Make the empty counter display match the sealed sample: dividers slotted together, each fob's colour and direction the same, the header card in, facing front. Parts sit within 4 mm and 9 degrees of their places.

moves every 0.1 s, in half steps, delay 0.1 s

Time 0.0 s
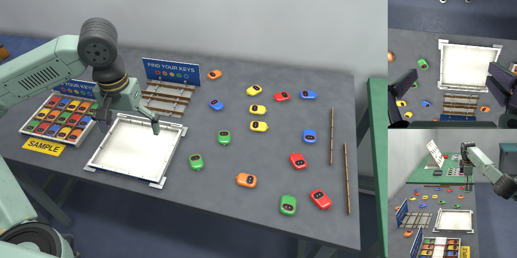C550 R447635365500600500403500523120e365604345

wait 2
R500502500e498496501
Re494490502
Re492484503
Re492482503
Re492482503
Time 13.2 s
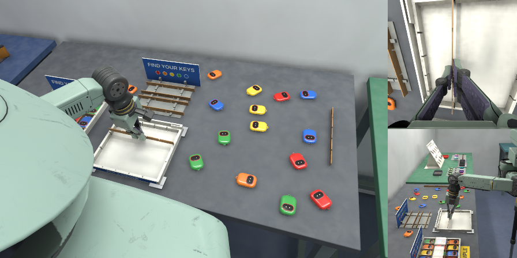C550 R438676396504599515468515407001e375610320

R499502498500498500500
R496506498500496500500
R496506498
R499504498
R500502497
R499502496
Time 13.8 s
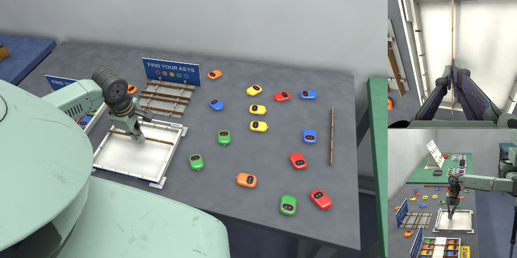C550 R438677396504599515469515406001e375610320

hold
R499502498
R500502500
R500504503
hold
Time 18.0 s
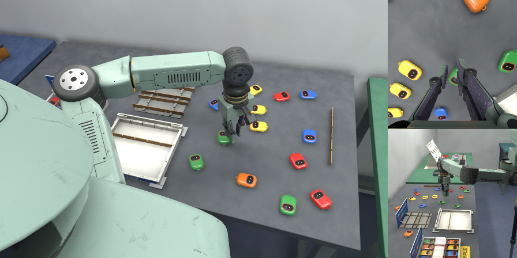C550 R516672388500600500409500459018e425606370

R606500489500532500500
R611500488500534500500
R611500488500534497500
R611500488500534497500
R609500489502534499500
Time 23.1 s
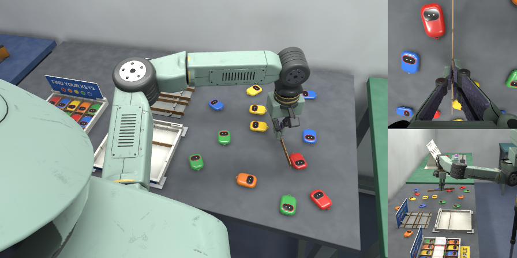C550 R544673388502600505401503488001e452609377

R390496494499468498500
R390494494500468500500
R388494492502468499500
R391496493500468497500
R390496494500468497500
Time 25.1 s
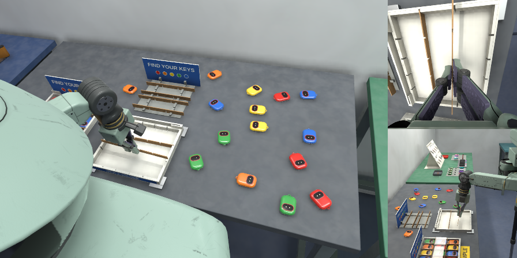C550 R435673381506599515466516407001e370611305

R499510498
hold
hold
hold
R500502500500498500500
R500506500500496500500
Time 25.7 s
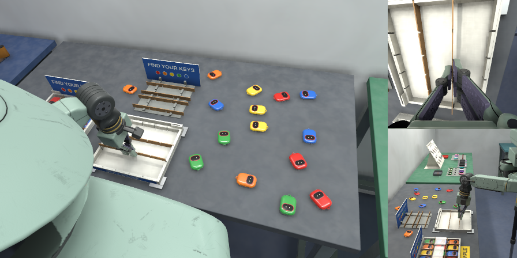C550 R433676380506599515468516407001e370613304

R500506500
R500504500
R499502498
R499502496
R499502496
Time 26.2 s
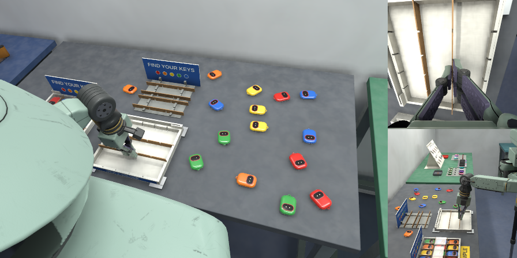C550 R433677380505599515469516406001e370613304

hold
R500504500
R500504503
hold
R501500502
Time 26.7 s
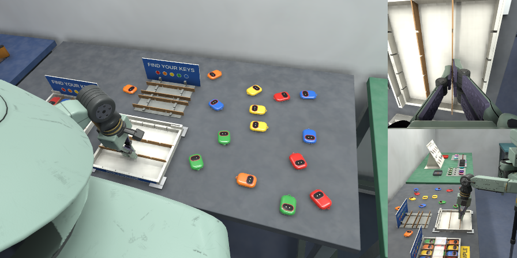C550 R433677380505599515469516406001e370613303

hold
hold
R500502503493500503500
R501506504485500507500
R501508504482500507500
R503510503482500507500
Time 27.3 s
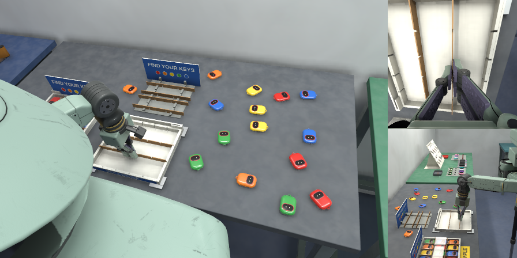C550 R433678381502600508469508405001e371612308

R501512502487500503500
R500510500494500502500
R500508500
hold
hold
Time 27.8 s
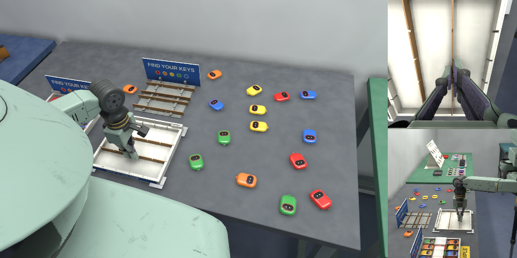C550 R433680381500600500469500405001e373611314

R500502500500500500514
R500502500500500500506
hold
hold
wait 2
R500490500
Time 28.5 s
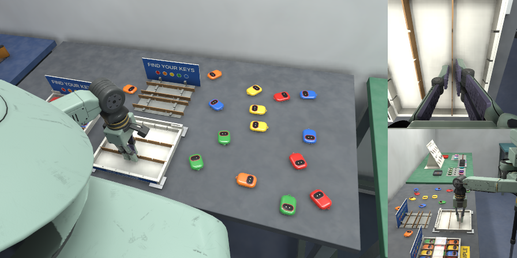C550 R433681381500600500469500405012e373611314

R500478500
R501464504
R505458509
R513466526
R524484545
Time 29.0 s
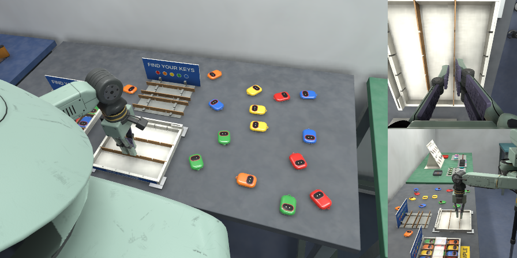C550 R434673382500600500469500405012e373608314

R535496569
R544500583
R548500592
R549500592
R550500593
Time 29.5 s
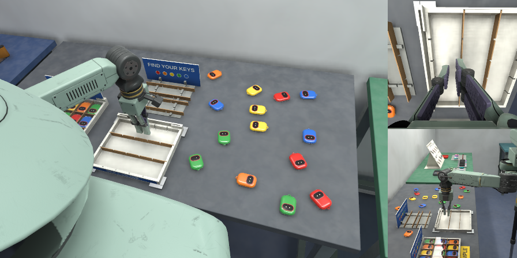C550 R445672403500600500469500405012e382607334

R547500590
R545504587
R540508578
R528512557
R518512535
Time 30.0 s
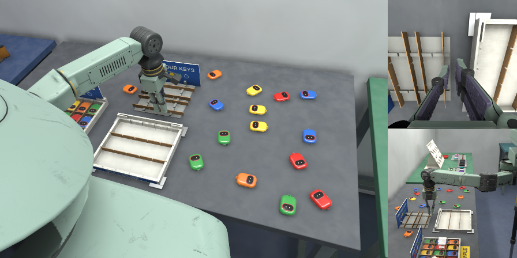C550 R456673425500600499469499405012e398609354

R507510515
R501504504
hold
hold
R491500502
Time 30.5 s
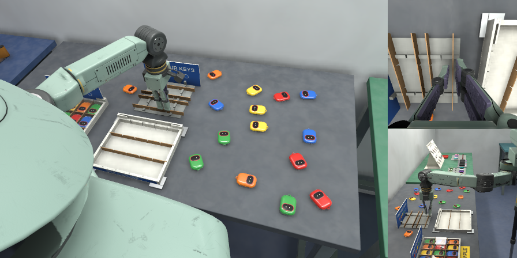C550 R457674428500600500469500405012e401611357

R479500506500502500500
R468506511
R460512511
R471520508
R484526505
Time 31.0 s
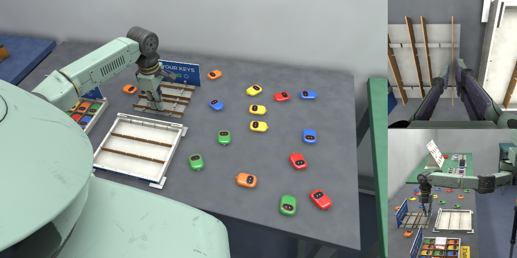C550 R451676430500600500468500405012e399612356

R494524502
R497516500500500500488
R500508500
R500504500
hold
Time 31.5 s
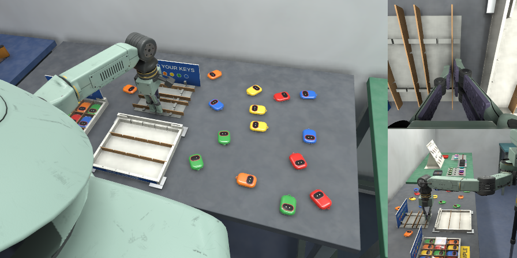C550 R449680430500600500468500405002e398614355

hold
R500488500
R500476500
R500468500
R500470500
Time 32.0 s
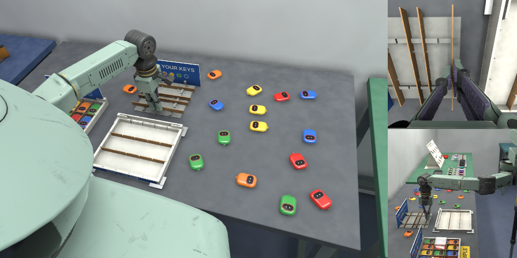C550 R449677430500600500468500405001e398613355

R501482502
hold
hold
hold
R492492491500488500500
R482480478499474498500
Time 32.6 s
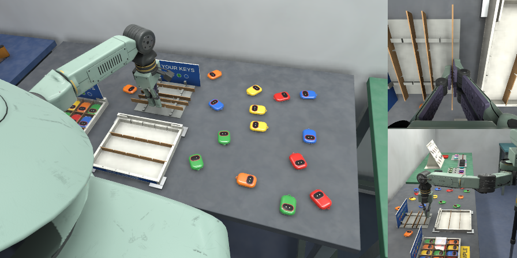C550 R449674430500600500468500405001e399611355

R467462460496452495500
R455448444495432494500
R446444433494418492500
R441452427491410492500
R437476422489406493500
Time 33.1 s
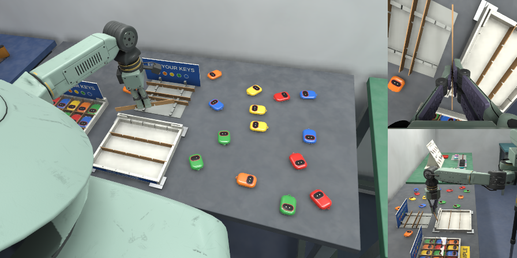C550 R440664419504600499516498401001e389604343

R437506422487408493500
R440534425487410493500
R445552432488414494500
R453558445489430496500
R466552461490450498500
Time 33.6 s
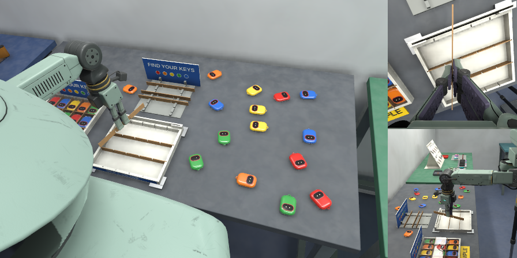C550 R425667399512599496583488445001e377601320

R481536479493472498500
R492520493497488500500
R497510500
hold
hold
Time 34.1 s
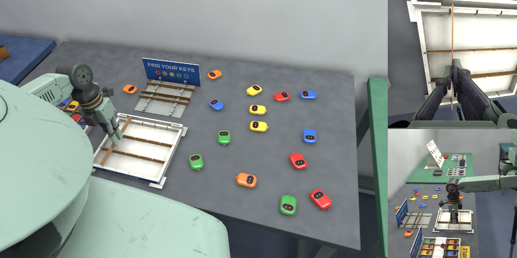C550 R420675394515599495593484468001e375603315

hold
R500502500
R498506501500498500500
hold
R497504500
R497502500
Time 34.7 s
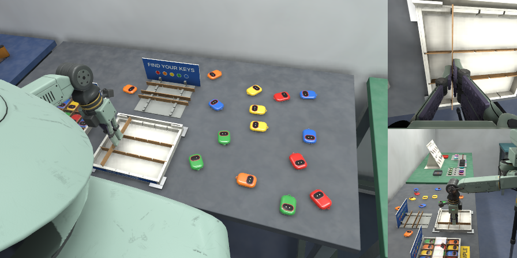C550 R419676394515599495594484469001e375603315

R497502500
R496502501
hold
R500502500
R503504500
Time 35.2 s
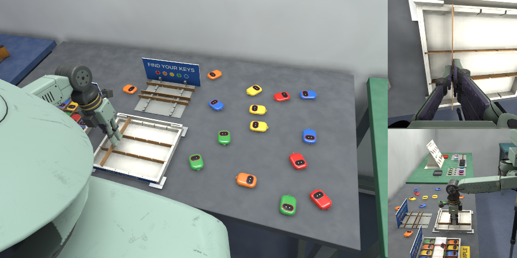C550 R419677394515599495594484469001e375604315

hold
hold
hold
R502502499503500507500
R503504497505500516500
R504508499507500518500
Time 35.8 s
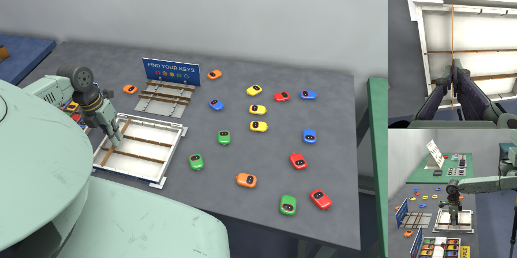C550 R419678394513599496594486469001e375603315

R504510499507500518500
R502512499504500512500
R502508499502500506500
R500506500500500503500
R500504500
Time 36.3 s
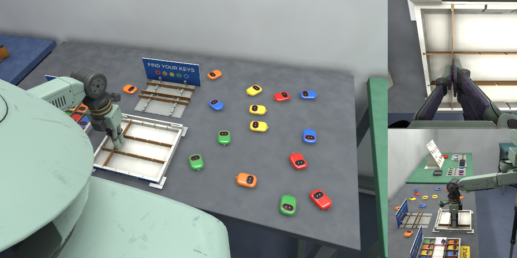C550 R420680394501600500595499469001e377599316

hold
hold
R500500500500500500514
R500500500500500500506
hold
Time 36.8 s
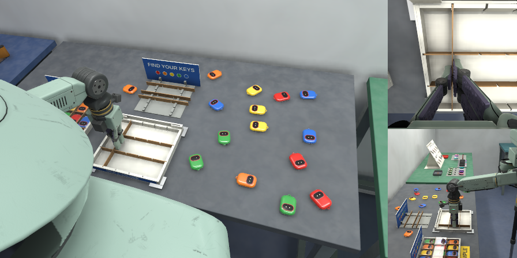C550 R420680394500600500595500469004e377599317

hold
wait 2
R500490500e496508498
R501478502e495510497
R504464505500496500500e496510498
R506458511500490500500e502500506
